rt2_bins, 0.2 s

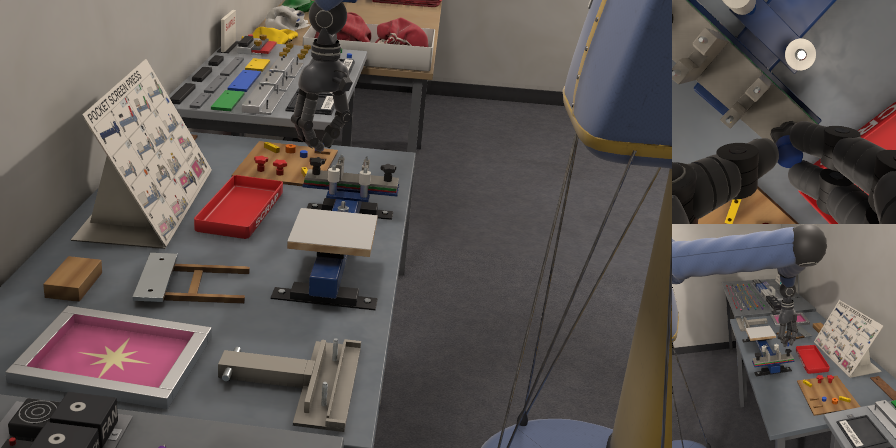R 669 -76 164, 1 0 -100, 78 63 0, 7, tips 0 -15 176, 15 13 178, -15 14 179. Base. Camera 475 1714 801, 8 -90 -42, -99 -11 5

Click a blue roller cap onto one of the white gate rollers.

0 111 154 134 128 128 128 255 128 128 128 128 128 128 128 128 128 128 128 128
